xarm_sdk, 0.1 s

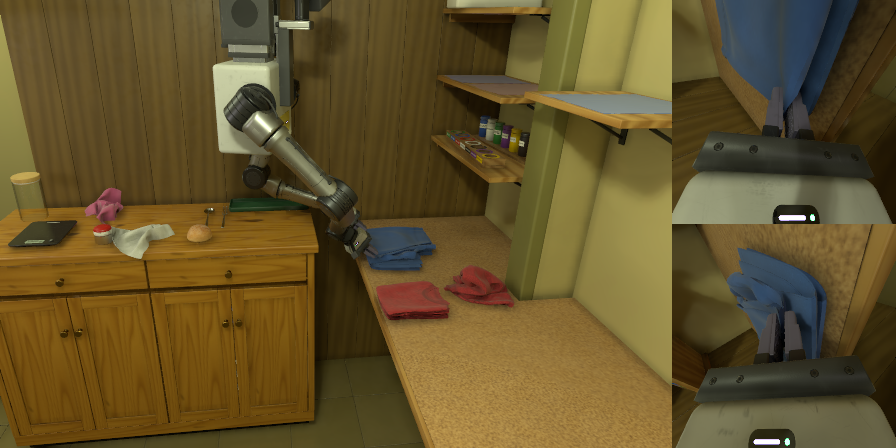R 414 65 58, 77 21 -60, -58 -15 -80, 7. L 356 281 58, 80 8 -60, -59 -10 -80, 7. Base. Camera 480 -1634 891, -11 91 -39, 99 13 2
right.set_servo_cartesian([413.9, 64.7, 58.3, -126.9, 0.2, -74.8])
right.set_gripper_position(64)
left.set_servo_cartesian([356.2, 281.4, 58.1, -126.7, -1.8, -82.8])
left.set_gripper_position(67)
base.move(0.0, 0.0, 0.0)

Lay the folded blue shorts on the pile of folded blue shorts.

right.set_servo_cartesian([413.8, 64.3, 58.3, -127.1, 0.2, -74.8])
right.set_gripper_position(41)
left.set_servo_cartesian([355.6, 280.8, 57.1, -127.1, -2.1, -82.7])
left.set_gripper_position(6)
